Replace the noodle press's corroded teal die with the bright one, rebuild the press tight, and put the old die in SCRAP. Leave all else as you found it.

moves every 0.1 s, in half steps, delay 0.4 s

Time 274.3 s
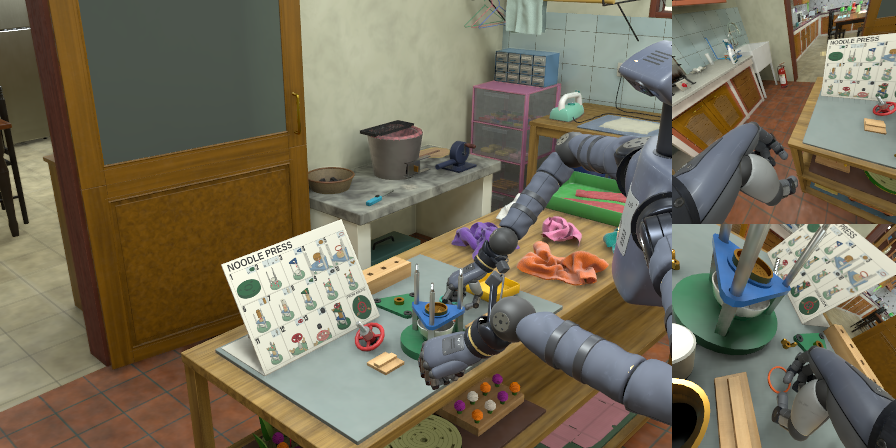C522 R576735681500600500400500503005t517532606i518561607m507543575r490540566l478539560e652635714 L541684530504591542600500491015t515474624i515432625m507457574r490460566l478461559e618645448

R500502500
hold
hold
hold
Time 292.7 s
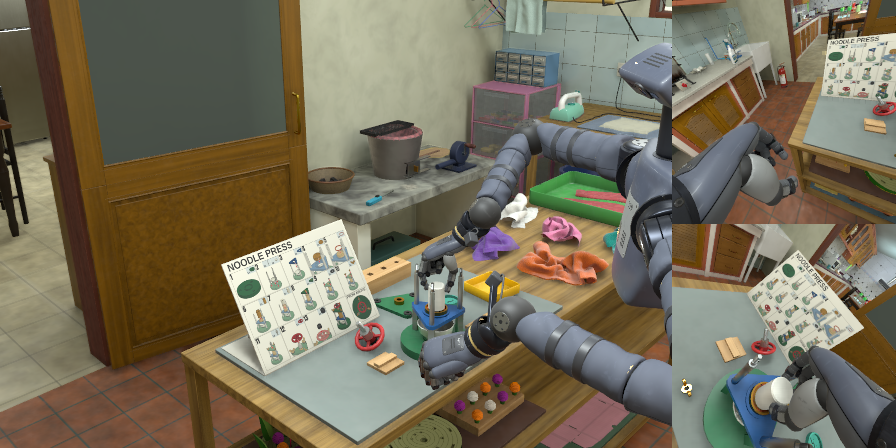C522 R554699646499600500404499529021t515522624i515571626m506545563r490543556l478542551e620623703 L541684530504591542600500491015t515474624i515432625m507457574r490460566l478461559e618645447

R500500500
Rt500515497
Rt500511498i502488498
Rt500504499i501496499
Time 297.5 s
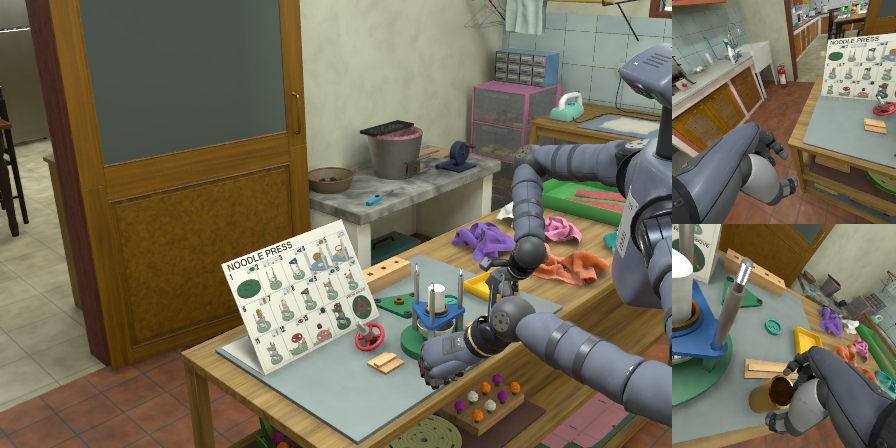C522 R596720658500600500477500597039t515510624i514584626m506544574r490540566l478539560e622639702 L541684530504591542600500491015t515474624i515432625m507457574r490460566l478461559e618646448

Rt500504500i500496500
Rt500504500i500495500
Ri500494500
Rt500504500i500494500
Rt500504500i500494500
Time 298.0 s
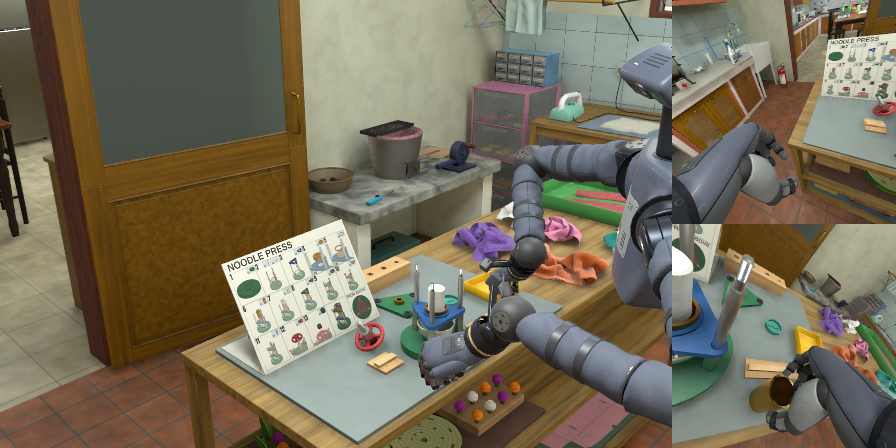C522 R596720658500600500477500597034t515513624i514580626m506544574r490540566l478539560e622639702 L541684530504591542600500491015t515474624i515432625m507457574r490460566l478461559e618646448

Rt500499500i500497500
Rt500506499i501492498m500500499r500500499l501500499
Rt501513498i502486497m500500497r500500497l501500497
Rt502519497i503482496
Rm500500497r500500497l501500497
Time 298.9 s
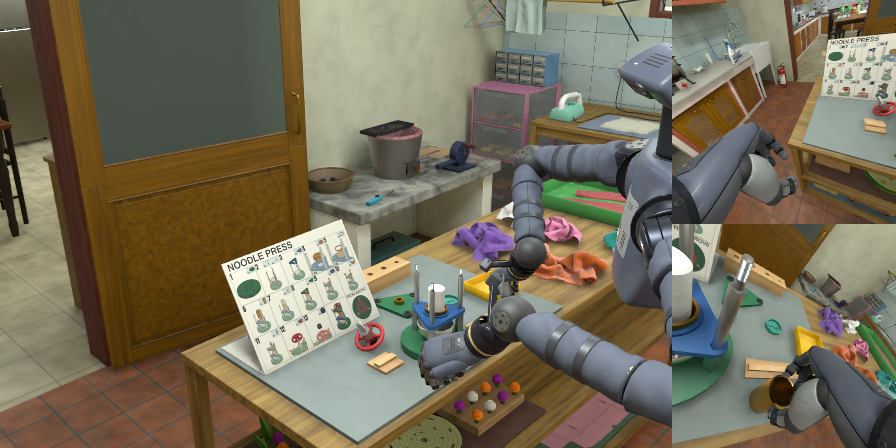C522 R596721658500600500477500597027t515517624i515574625m506544572r490540563l479539557e622639702 L541684530504591542600500491015t515474624i515432625m507457574r490460566l478461559e618646448

R490430501500498500500m500500497r500501497l500500498
R484408500
R480396502500496500500t501518496m500500497r500501498l500501498e506438510
R473390503500492500500e508432509
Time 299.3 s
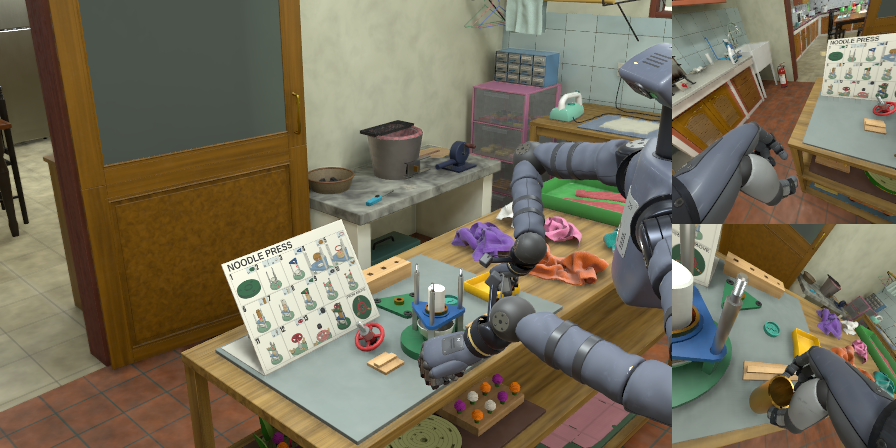C522 R595716658500600500477500597027t515517625i515573625m506544568r490540560l479540554e621637702 L541684530504591542600500491015t515474624i515432625m507457574r490460566l478461559e618646448

R467388499500488500500e508428503
R462390496500486500500m500501499r500501499l500501499e504404499
R456392496500482500500e506398489
R449396494500476500500e512420489
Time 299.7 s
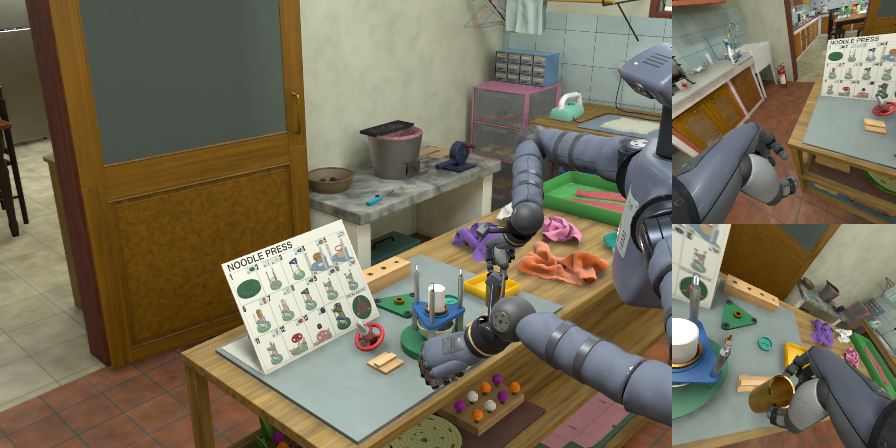C522 R592696658500600500475500597027t515517624i515573625m506544564r490541557l479540552e623627705 L541684530504591542600500491015t515474624i515432625m507457574r490460566l478461559e618646448

R441402491500468500500t501518497r499501499e516448497
R430410490500460500500e512458495
R417428485500448500500e505472493
R405452477500432500500e497496497
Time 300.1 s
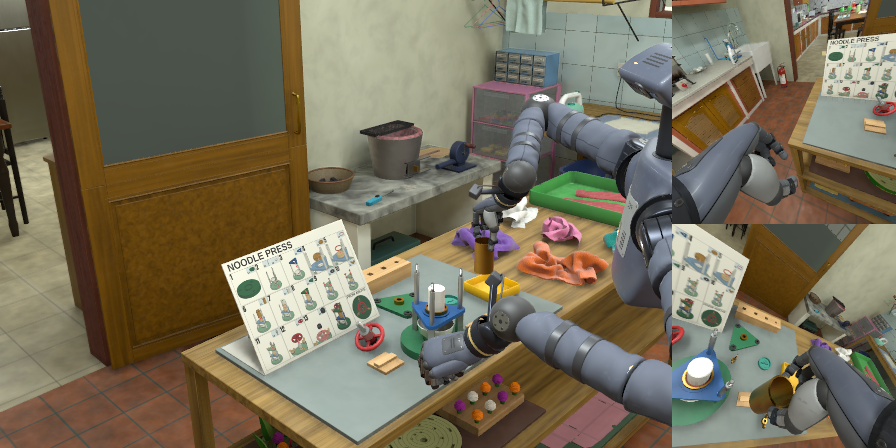C522 R583672658500600500463500593027t515517624i515573625m506545563r490542556l478542551e625607705 L541684530504591542600500491015t515474624i515432625m507457574r490460566l478461559e618645448

R407490470500426503500e491522502
R422540470500428503500e488538505
R452572473500442503500e491542505
R486582481500462503500
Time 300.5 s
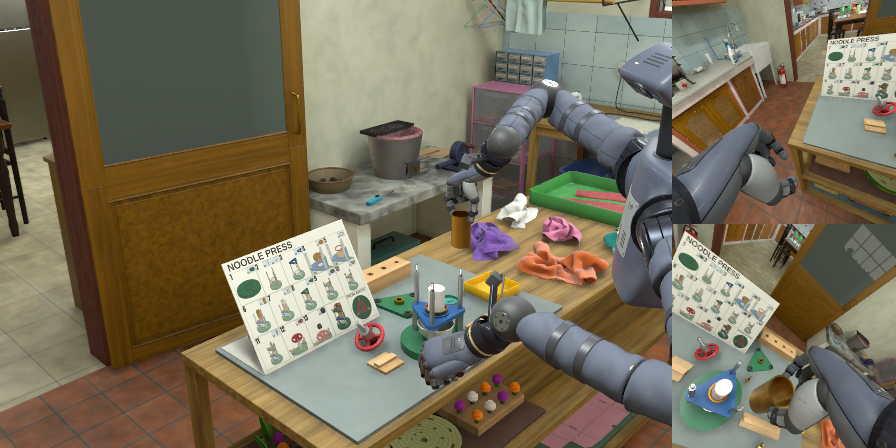C522 R566654654501600500433501574027t515517624i515573625m506545563r490543556l478542550e627598703 L541684530504591542600500491015t515474624i515432625m507457574r490460566l478461559e618645448

R508574488499480501500
R516560491499492501500
R512544495
R506528498
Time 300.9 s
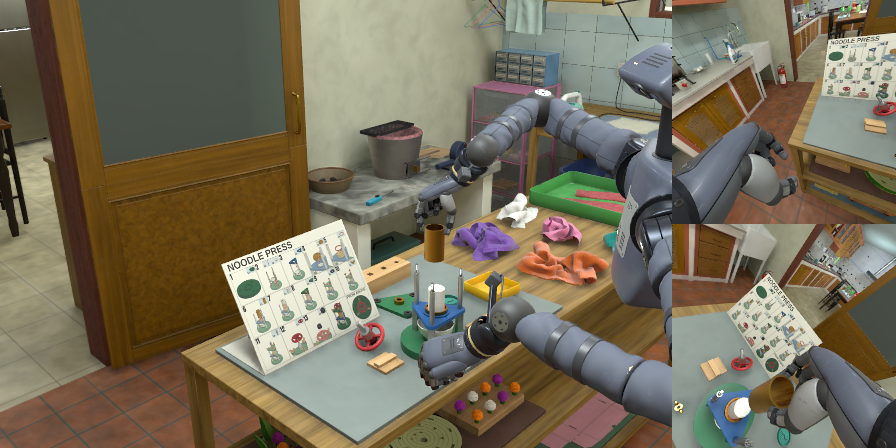C522 R551663648500600500406500534027t515517624i515573625m506545563r490543556l478542550e624604704 L541684530504591542600500491015t515474624i515432625m507457574r490460566l478461559e618646448

R501514499
R501506499
hold
hold
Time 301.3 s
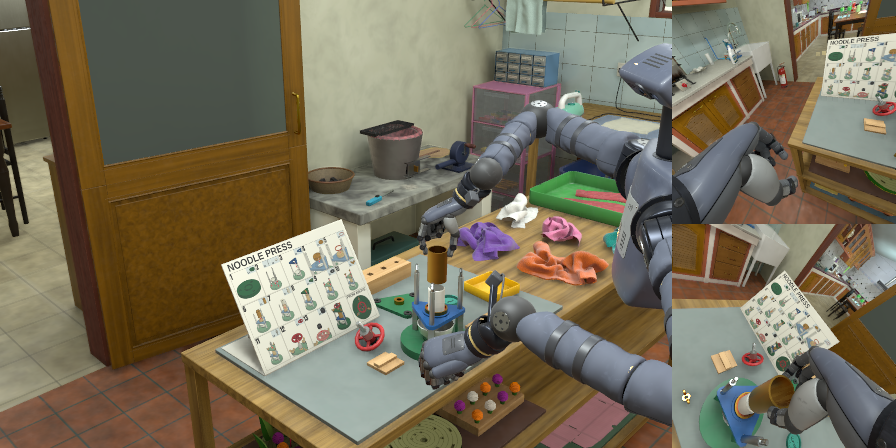C522 R554676647499600500404499529027t515517624i515573625m506545563r490543556l478542550e624611705 L541684530504591542600500491015t515474624i515432625m507457574r490460566l478461559e618646448

hold
hold
hold
hold
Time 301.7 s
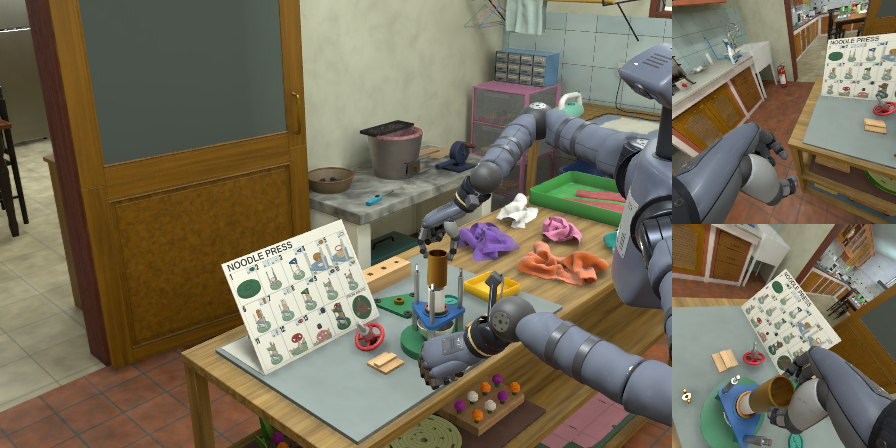C522 R554677646499600500404499529027t515517624i515573625m506545563r490543556l478542550e624613705 L541684530504591542600500491015t515474624i515432625m507457574r490460566l478461559e618646448

R500506500
R499516501497500500500
R499528501
R501536501e496512498
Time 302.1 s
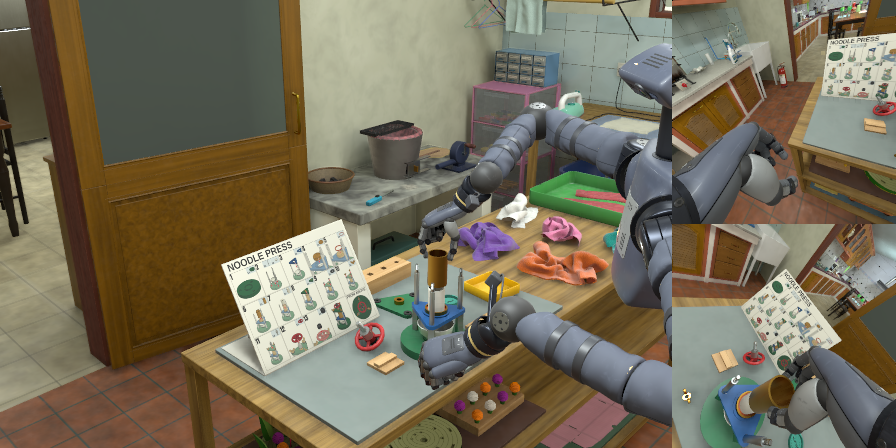C522 R554677646499600500404499529027t515517624i515573625m506545563r490543556l478542550e624613705 L541684530504591542600500491015t515474624i515432625m507457574r490460566l478461559e618646448

R503544500e493516498
R500546500e492520497
R500538500
R500524500
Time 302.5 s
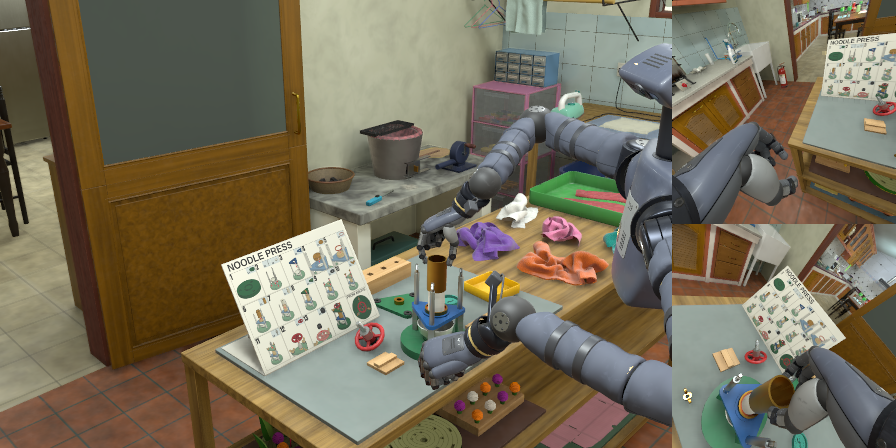C522 R553682647500600498404500529027t515517624i515573625m506545563r490543556l478542550e624615705 L541684530504591542600500491015t515474624i515432625m507457574r490460566l478461559e618646448

R500508500
hold
hold
R501498499
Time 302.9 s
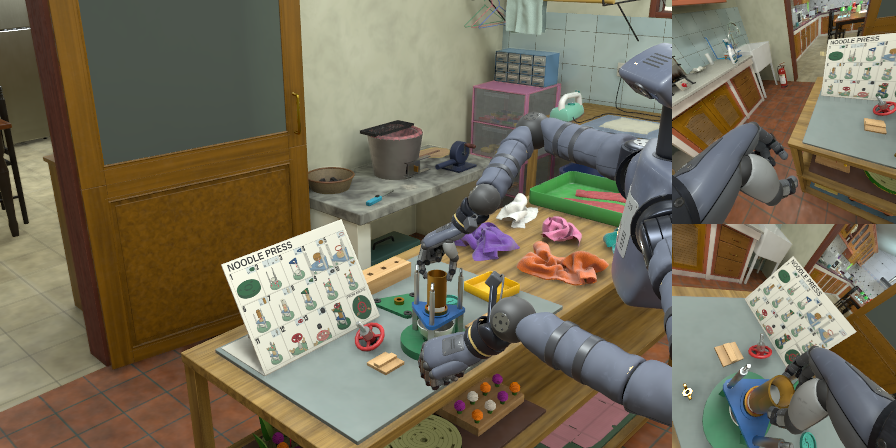C522 R553691647500600498404500529027t515517624i515573625m506545563r490543556l478542550e622619704 L541684530504591542600500491015t515474624i515432625m507457574r490460566l478461559e618646448

hold
hold
hold
hold
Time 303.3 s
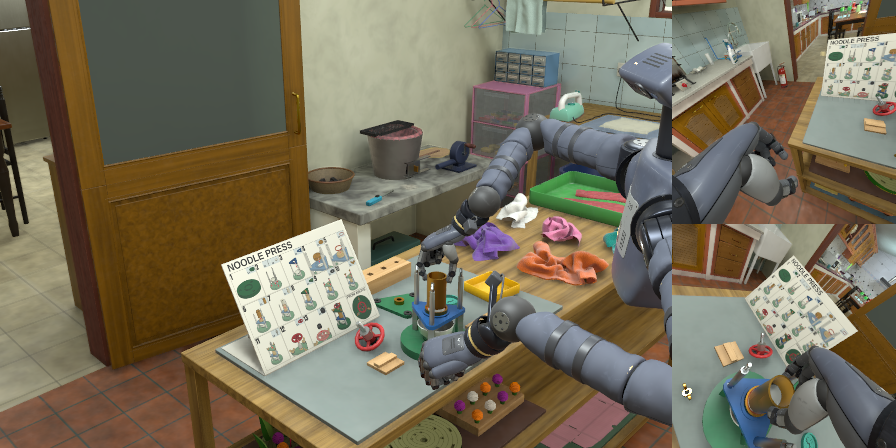C522 R553692647499600498404500529027t515517624i515573625m506545563r490543556l478542550e622619704 L541684530504591542600500491015t515474624i515432625m507457574r490460566l478461559e618646448

hold
R501502499
R501506499501498499500
R500508500
R500506500
R500506500
R500506500
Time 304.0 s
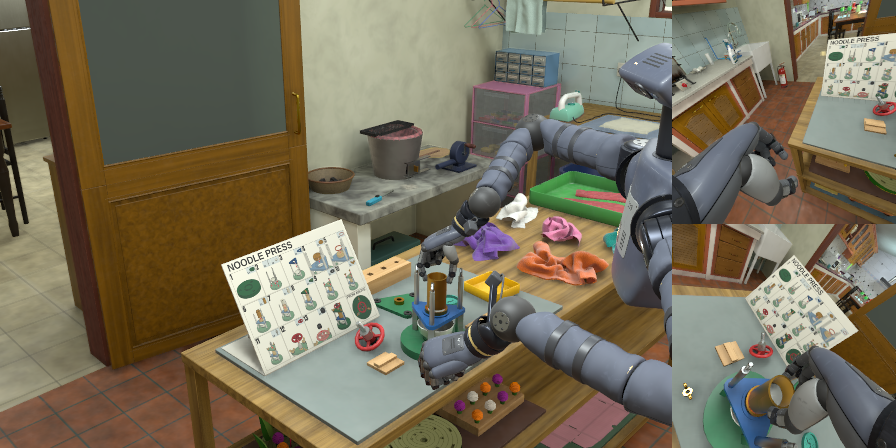C522 R554693646500600499404500529027t515517624i515573625m506545563r490543556l478542550e622620704 L541684530504591542600500491015t515474624i515432625m507457574r490460566l478461559e618646448

R501506501
hold
hold
R501500501
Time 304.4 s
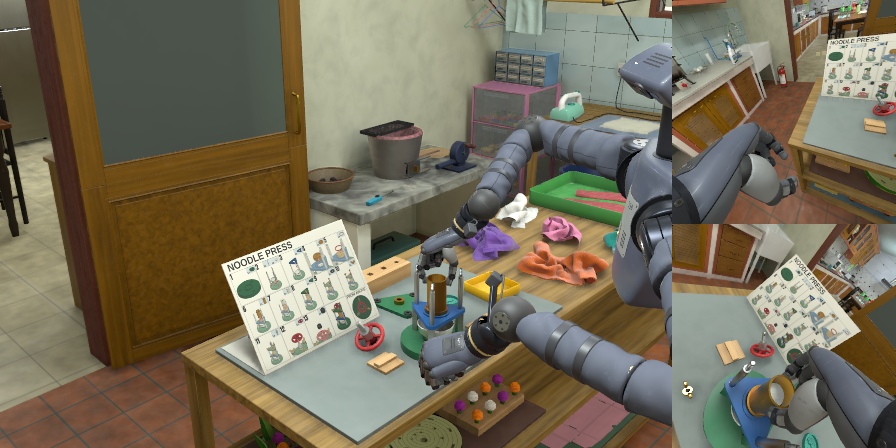C522 R553694646500600499404500528027t515517624i515573625m506545563r490543556l478542550e621620704 L541684530504591542600500491015t515474624i515432625m507457574r490460566l478461559e618645448

R503496500
R501492501
R500488500
hold
hold
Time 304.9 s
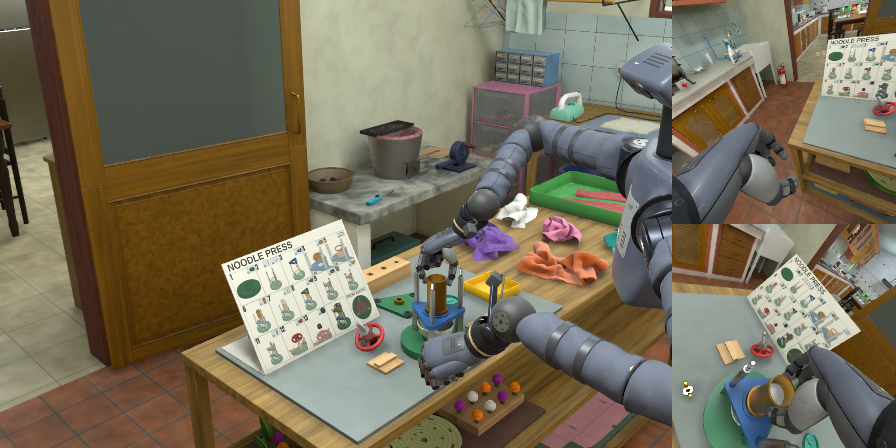C522 R553694646500600499404500528027t515517624i515573625m506545563r490543556l478542550e621620704 L541684530504591542600500491015t515474624i515432625m507457574r490460566l478461559e618646448

hold
hold
hold
hold
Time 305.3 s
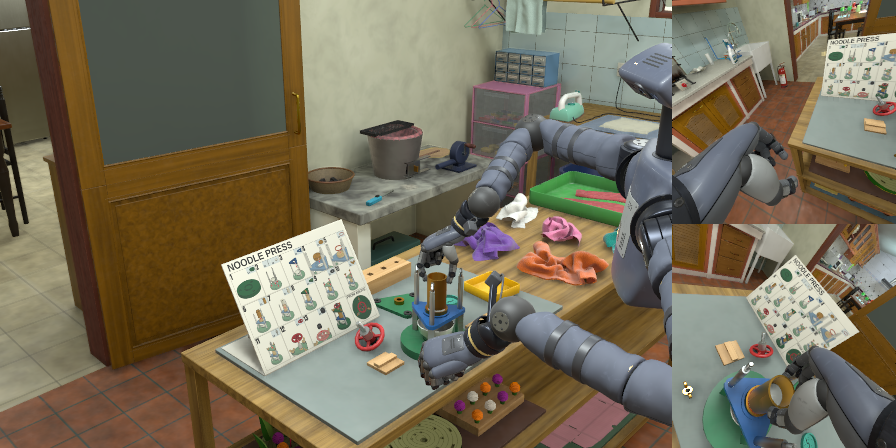C522 R553693647500600499404500528027t515517624i515573625m506545563r490543556l478542550e622620704 L541684530504591542600500491015t515474624i515432625m507457574r490460566l478461559e618646448

hold
R500502500
R501508501500500503500
R501510501
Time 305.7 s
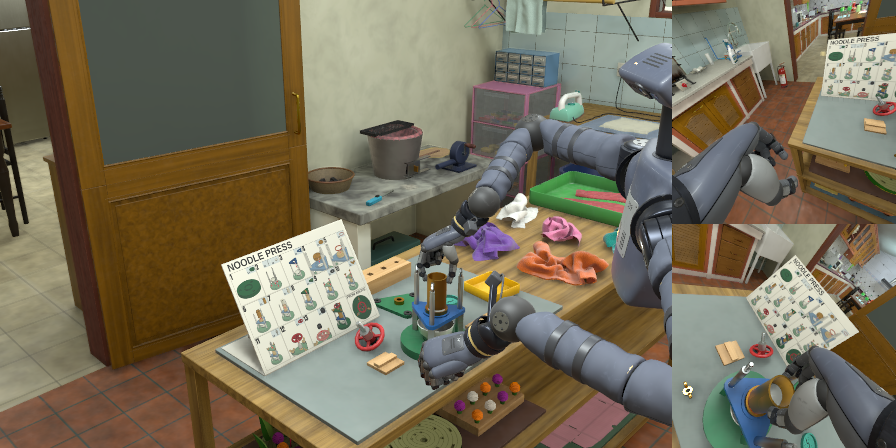C522 R553693646500600499404500528027t515517624i515573625m506545563r490543556l478542550e622620704 L541684530504591542600500491015t515474624i515432625m507457574r490460566l478461559e618646448

R500508500
R500504500
hold
hold
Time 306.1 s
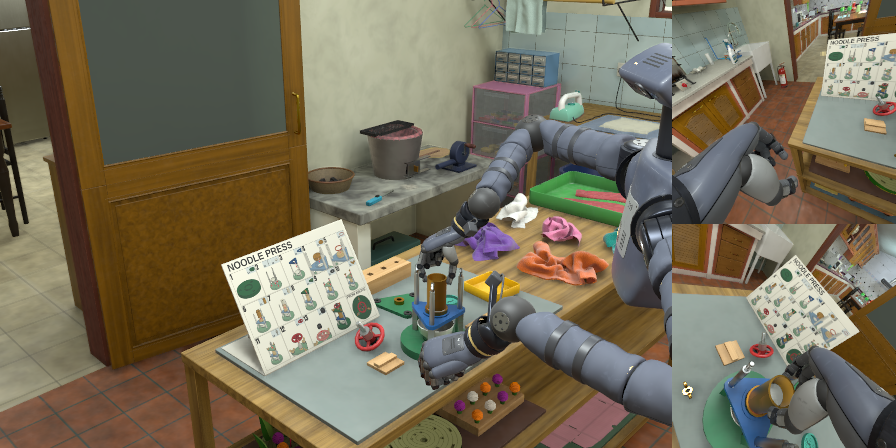C522 R553694647499600499404500528027t515517624i515573625m506545563r490543556l478542550e622621704 L541684530504591542600500491015t515474624i515432625m507457574r490460566l478461559e618646448

R501500499t501514498i502487498
Rt500505499i500495499
Rt500499500i500501500
Rt500498500i500502500
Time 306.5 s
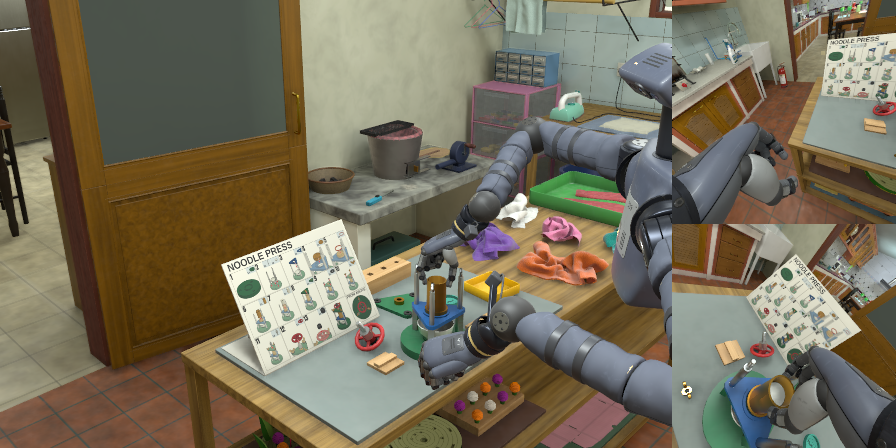C522 R553695647499600499404499528027t515517624i515574625m506545563r490543556l478542550e622621704 L541684530504591542600500491015t515474624i515432625m507457574r490460566l478461559e618646448

Rt500497500i500503500
Rt500496500i500503500
Rt500493500i500508500m500499505r500499504l501498502
Rt500495500m500498507l501498505
Rt500498500m500498507r500498507l500499504
Ri500501500m500500506l500499505
R501496501m500501504r500500503
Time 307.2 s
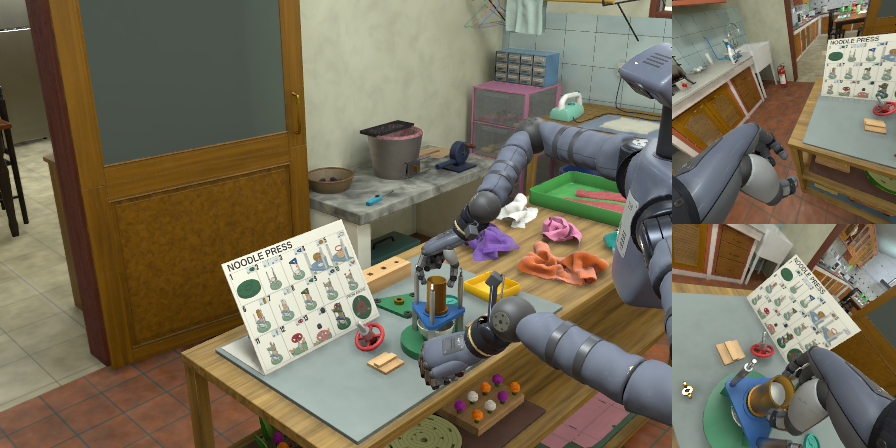C522 R553695646499600499404499528034t515513624i515578626m506545563r490543556l478542550e622622704 L541684530504591542600500491015t515474624i515432625m507457574r490460566l478461559e618646448

R501484501m500501503r500500502l501500504
R500468503r500500502l501500502
R495450515l501500502e514466506
R488440532r500500502l500500501e522462510
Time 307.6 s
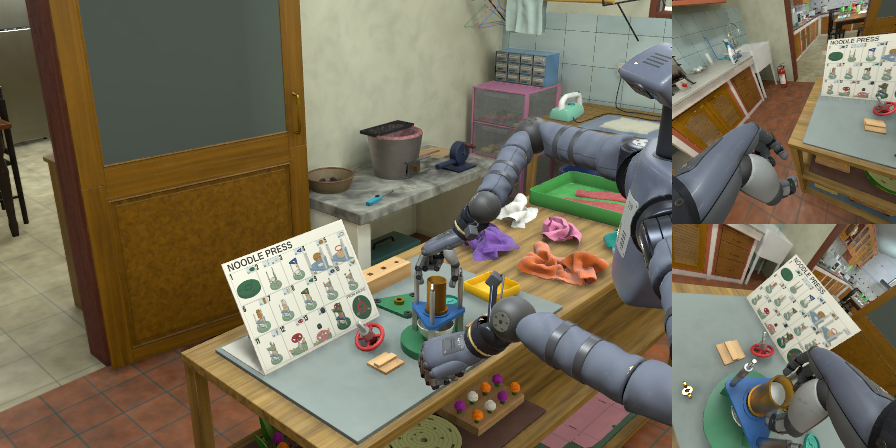C522 R554695646499600499404499528039t515509624i515584626m506543572r490540563l478539556e622622704 L541684530504591542600500491015t515474624i515432625m507457574r490460566l478461559e618646448

R478454562 Le500502500
R468478593
R464502607500502497500
R462518608e526504511
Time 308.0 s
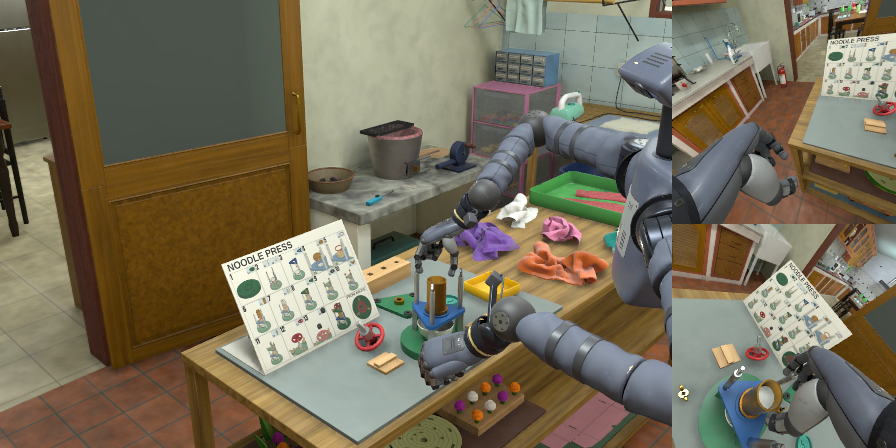C522 R553686649499600499404499528039t515510624i515584626m506543574r490540565l479539559e623618705 L541684530504591542600500491015t515474624i515432625m507457574r490460566l478461559e618645448

R466540600e518508508
R468554593501500501500
R472572583
R476584572
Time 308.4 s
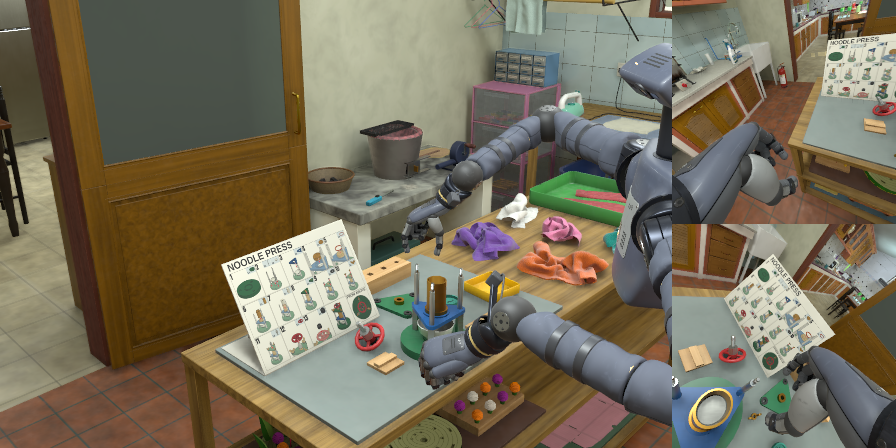C522 R546683669500600499404500529039t515510624i515584626m506543574r490541566l478539560e632616709 L541684530504591542600500491015t515474624i515432625m507457574r490460566l478461559e618646448

R480594558501500501500
R485598543e475538487
R491594526e470538484
R494582514
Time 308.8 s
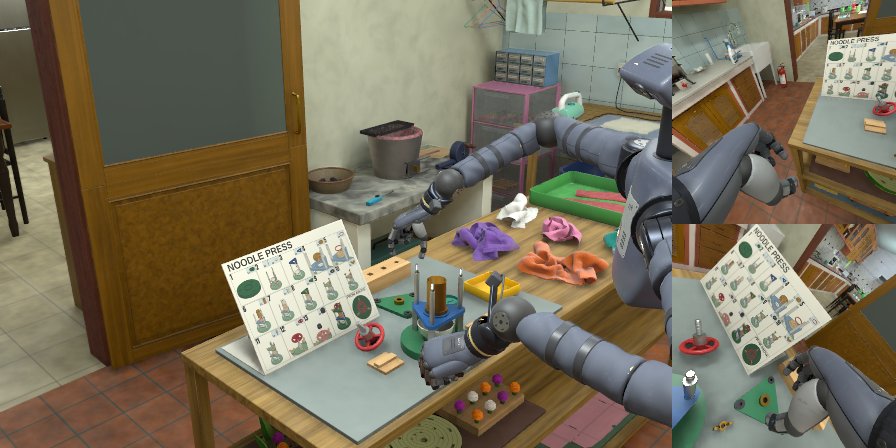C522 R539696689500600499404500529039t515510624i515584626m506543574r490541566l478539560e634620710 L541684530504591542600500491015t515474624i515432625m507457574r490460566l478461559e618646448

R497566505
R498550504
R500536503
R500524500
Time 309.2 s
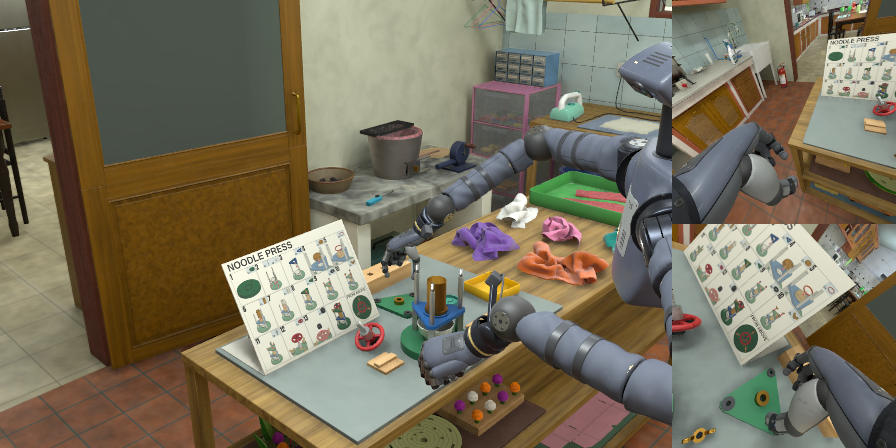C522 R536717698500600500404500528039t515510624i515584626m506543574r490541566l478539560e628628707 L541684530504591542600500491015t515474624i515432625m507457574r490460566l478461559e618645448

R500512497
hold
R500500500
hold
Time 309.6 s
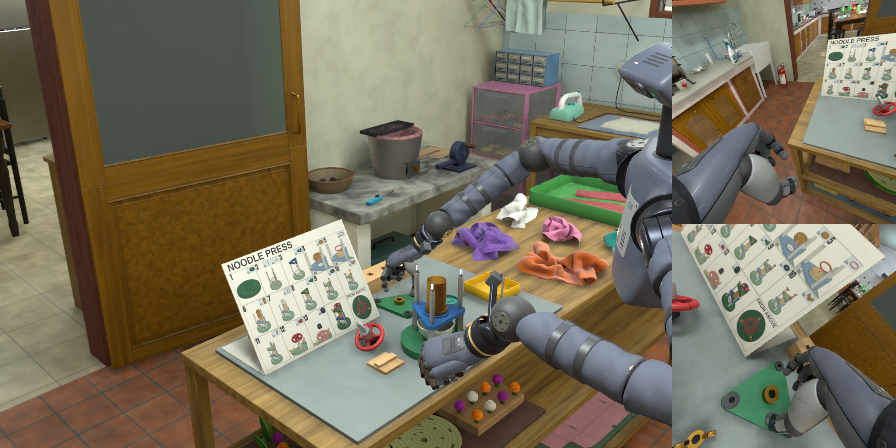C522 R535727699500600500404500529039t515510624i515584626m506543574r490541566l478539560e625635705 L541684530504591542600500491015t515474624i515432625m507457574r490460566l478461559e618645448

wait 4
R500504500501498501500t500508500i500492500
R501510501503494503500t500512500i500489500
R501512501501494504500t500501500i500499500
R500512500500494503500t500506499i500495499m500500499r500500499l501500499
R500516500500496503500t500501500i500496500m500500501r500499500l501500500
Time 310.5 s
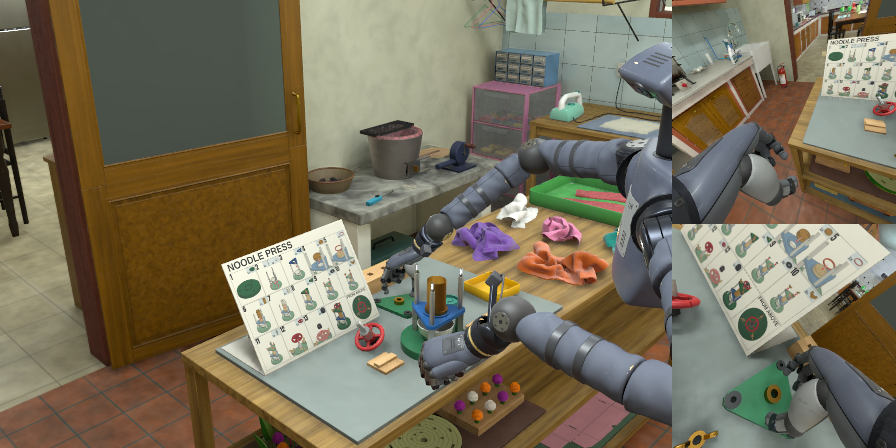C522 R535728699500600500404500529039t515510624i515584626m506543574r490541566l478539560e625636704 L541684530504591542600500491015t515474624i515432625m507457574r490460566l478461559e618645448

R500518500501498501500t500503500
R500514500t500499500i500499500m500500501
R500510500t501508499i501493499m500500499r500501499l500500499
Rt500502500i500499500m499500500r500501500l500500499
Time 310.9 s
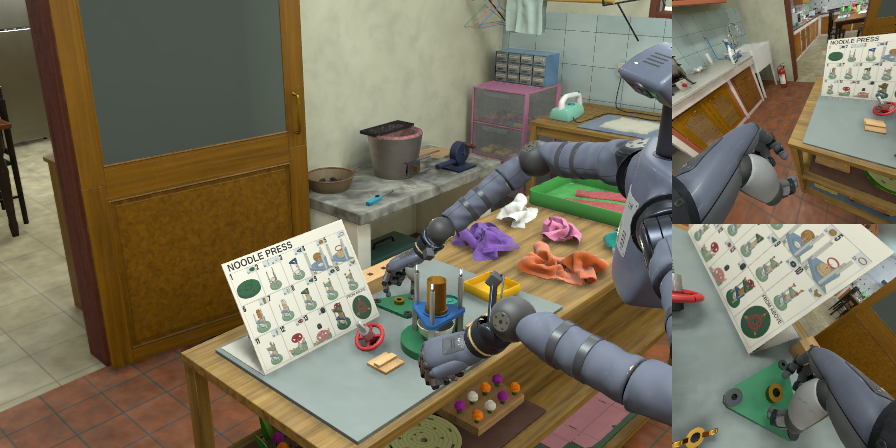C522 R535731699497600501403497524029t515516624i515577625m506543574r490541566l479539560e625638704 L541684530504591542600500491015t515474624i515432625m507457574r490460566l478461559e618645448

Rt500504500i500496500r500500499
Rt499500500i499503500r500500501l500500501
Rt500499501
Rt500503500i500496500m501500500
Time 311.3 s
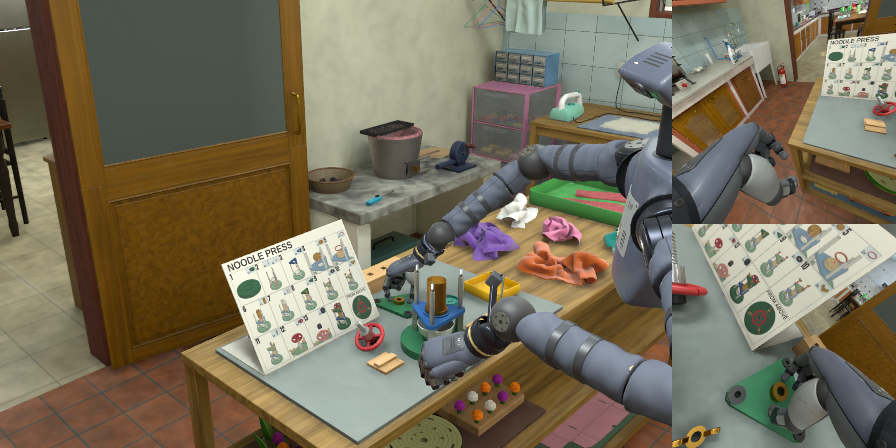C522 R535734699496600501403496524023t515519624i515571625m507543574r490540566l479539560e625640704 L541684530504591542600500491015t515474624i515432625m507457574r490460566l478461559e618645448

Rt500504500i500496500
Rt500505500i500496500
Rt500505500i499500500
hold
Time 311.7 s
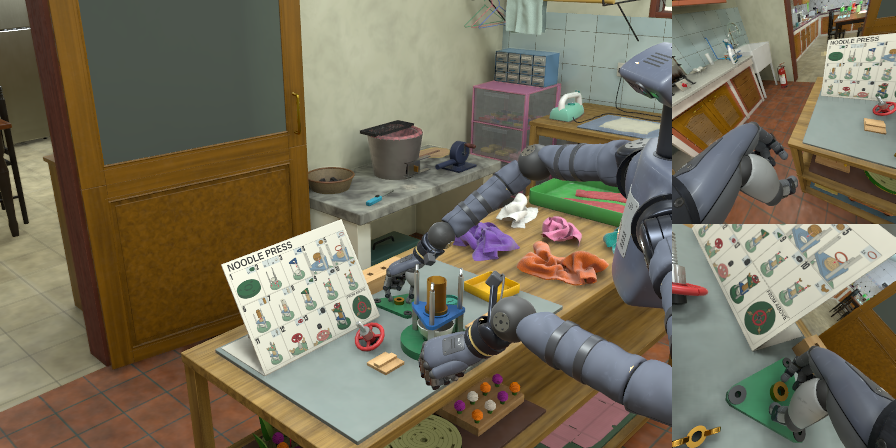C522 R535734699497600501403496524021t515522624i515571625m506543574r490540567l479539560e625640704 L541684530504591542600500491015t515474624i515432625m507457574r490460566l478461559e618645448

Rt500505500
Rt500505500
Rt500505500i501500500
Rt500503499i501496499r500500499
Rt500508498i501491498m500500498r500500498l500500498
Rt501513496i502486497m500500497r500500497l501500497
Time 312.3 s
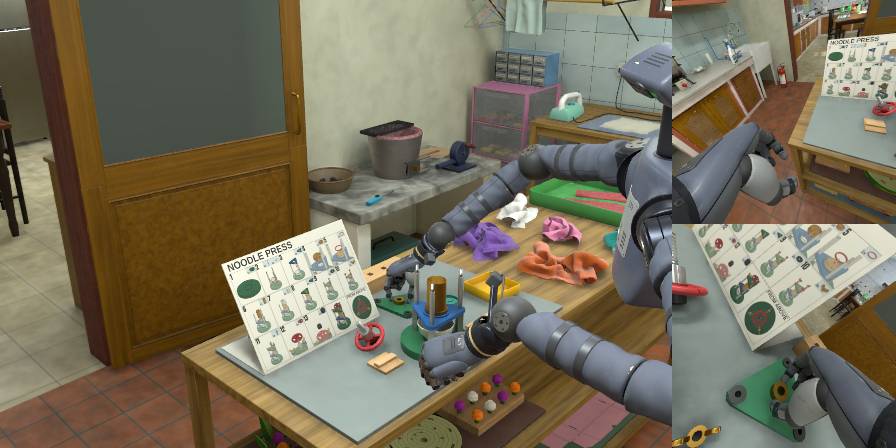C522 R535734699497600501403496524015t515526625i514569625m507543574r490540567l479539560e625640704 L541684530504591542600500491015t515474624i515432625m507457574r490460566l478461559e618645448

Rt501514496m500500497r500500497
Rt501514496m500500497r500500497l501501497
Rm500500497r500500497
Ri501487496m500500497r500500497l501500498
R500494503m500500497r500500497l500500498
R500484503
R497464503t501512497i501489497m500500497r500501497l500500498e505472509
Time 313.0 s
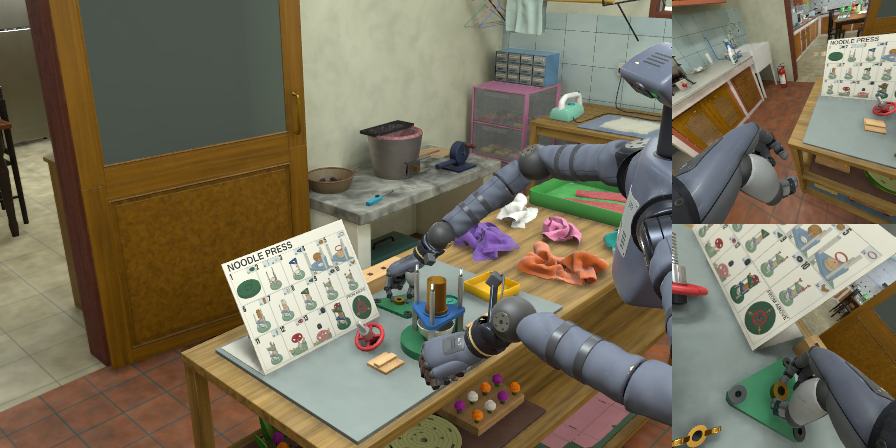C522 R535734699497600501403496524012t515528624i516567625m507543570r490540562l479540556e625640704 L541684530504591542600500491015t515474624i515432625m507457574r490460566l478461559e618645448

R499442501t502514497i502488497m500500497l500501498e509460513
R499422501t501514496r500501498e517454517
R501412501500502500500m500501498r500501498l500501499e517452517
R501406499500504500500l500501499e519452515
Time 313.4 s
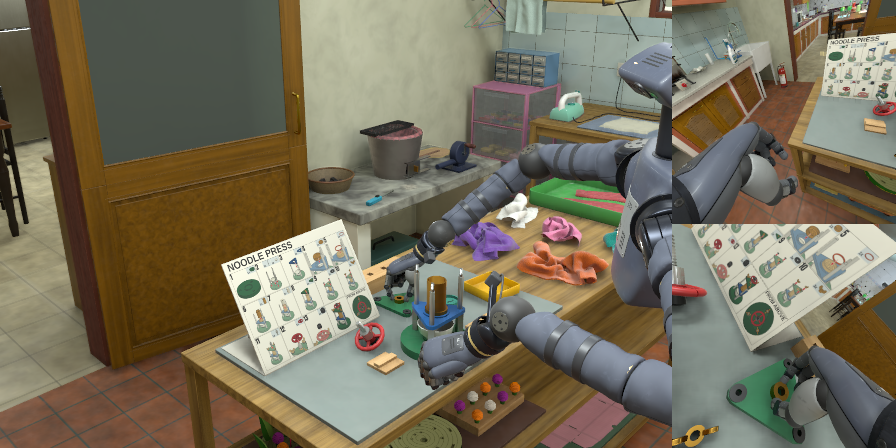C522 R535732699497600501403497524012t515528624i515566625m507543567r490540559l479540554e625639704 L541684531504591542600500491015t515474624i515432625m507457574r490460566l478461559e618646448

R503406495500506500500e523458514
R504406486500506500500i502487496m500501499r499502499e521462511
R507408478500508500500e517462507
R510412469500512500500e515462505
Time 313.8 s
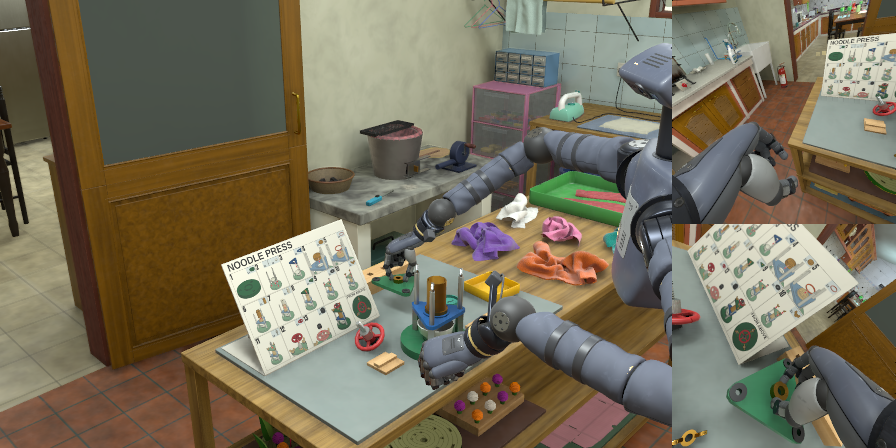C522 R535715700496600502403496525012t516529624i515567625m507544563r490541557l478541552e628629707 L541684530504591542600500491015t515474624i515432625m507457574r490460566l478461559e618646448

R514416461499516499500
R517424450499518499500
R521434439500520500500
R524448428500524500500
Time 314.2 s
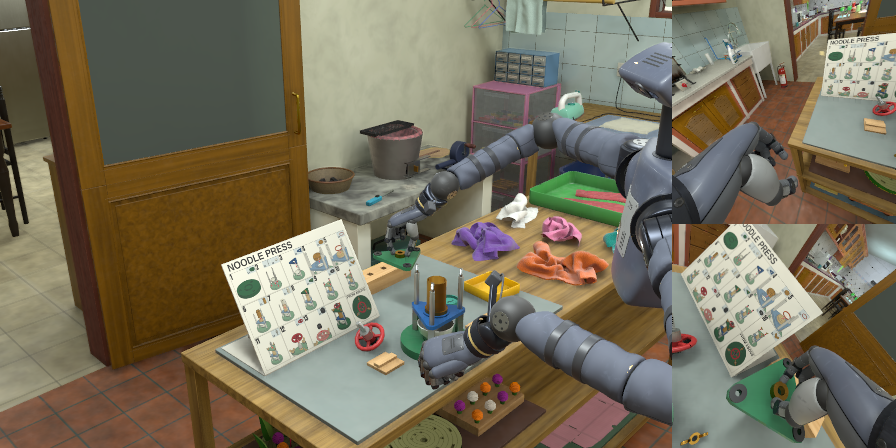C522 R536695696496600502405496531012t515529624i516567625m507545562r490543556l478542551e634620710 L541684530504591542600500491015t515474624i515432625m507457574r490460566l478461559e618645448

R526458421500526500500
R528472417501526499500e457478479
R528484414500524497500e449476473
R529496412499524499500
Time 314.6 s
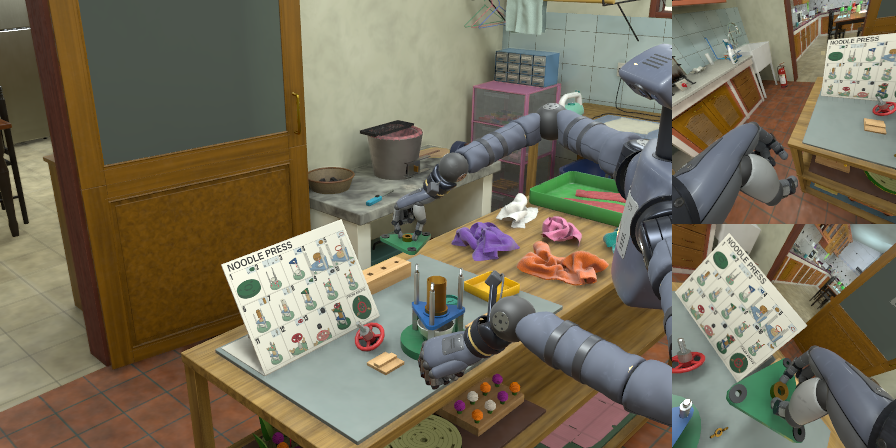C522 R540679684496600502410496544012t515529624i516567625m507545562r490543556l478542551e635614710 L541684530504591542600500491015t515474624i515432625m507457574r490460566l478461559e618646447

R529506412500524500500
R526510421500520500500
R522514432499516499500
R519516449499510499500
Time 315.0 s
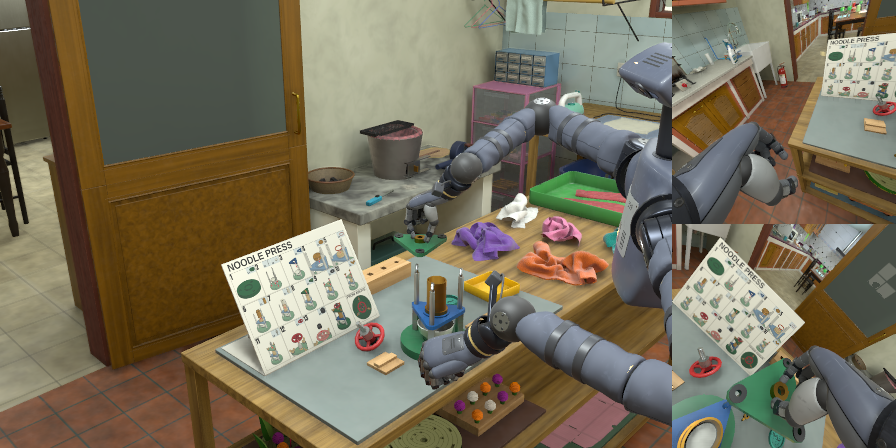C522 R547674666497600503421496561012t515529624i516567625m507545562r490543556l478542551e627610706 L541684530504591542600500491015t515474624i515432625m507457574r490460566l478461559e618645448

R513518467501506499500e470502476
R507516483
R503514495
hold
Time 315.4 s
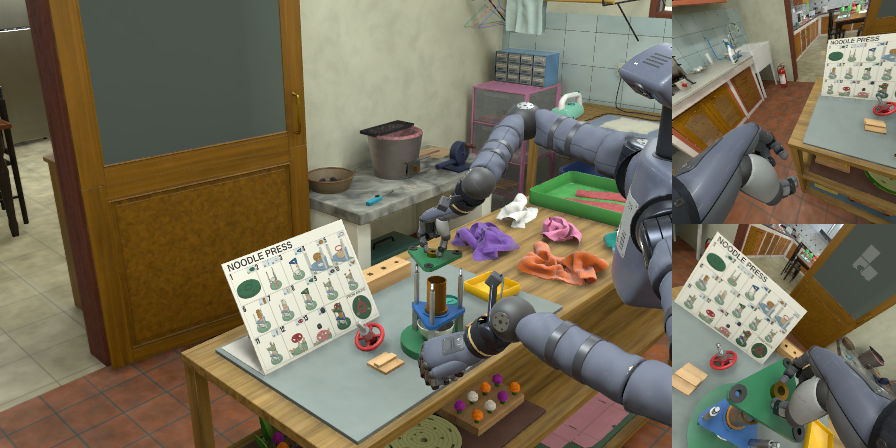C522 R552677649497600503430496572012t515529624i516567625m507545562r490543556l478542551e614611698 L541684530504591542600500491015t515474624i515432625m507457574r490460566l478461559e618646448

hold
R500498500t502513497
hold
hold
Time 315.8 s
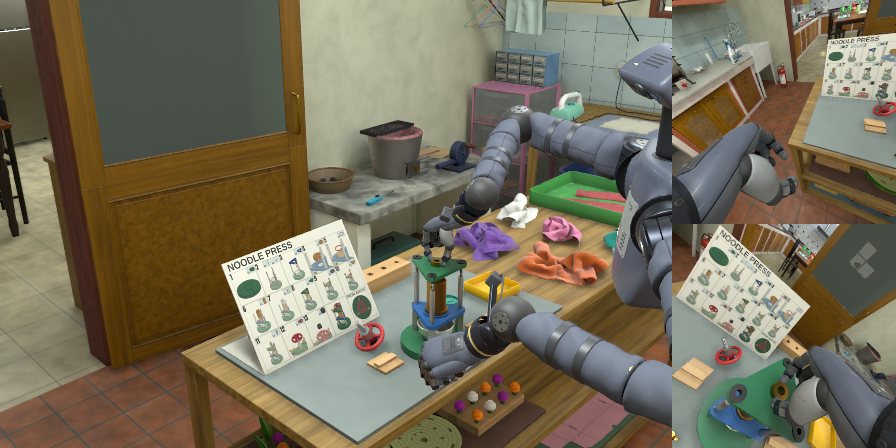C522 R554681646498600504432496573012t515529624i516567625m507545562r490543556l478542551e610612694 L541684530504591542600500491015t515474624i515432625m507457574r490460566l478461559e618646448

hold
hold
hold
R501502499499496501500
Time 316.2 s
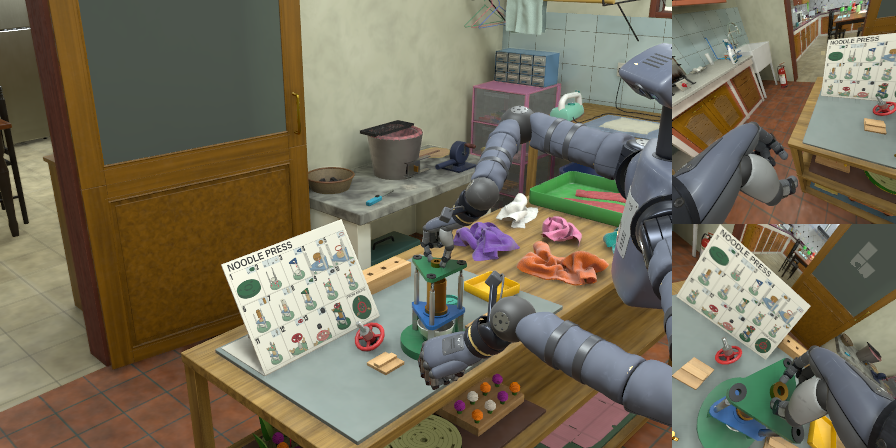C522 R553681646498600504432496573013t516528625i516566625m507545562r490543556l478542551e610612694 L541684530504591542600500491015t515474624i515432625m507457574r490460566l478461559e618646448

R501506499499494501500
R503508500500496500500
R501508501
R501506501
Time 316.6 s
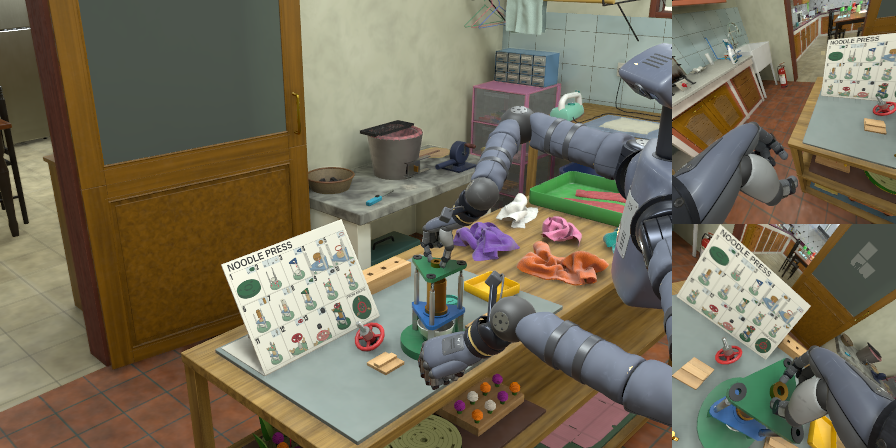C522 R553681646498600503431496572013t516528625i516566625m507545562r490543556l478542551e610612694 L541684530504591542600500491015t515474624i515432625m507457574r490460566l478461559e618646448

R500504500
hold
hold
hold
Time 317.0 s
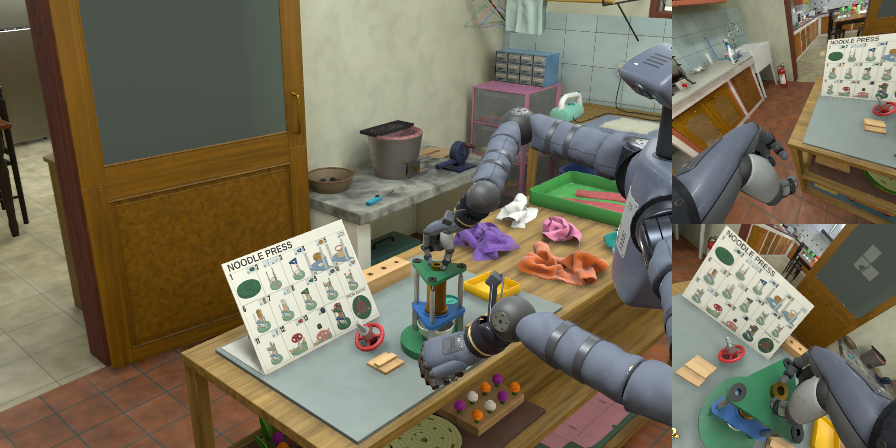C522 R554683646497600503429496571013t516528625i516566625m507545562r490543556l478542551e610613695 L541684530504591542600500491015t515474624i515432625m507457574r490460566l478461559e618646448

R500504500
R500510500
R503514500
R503512500
R500510500
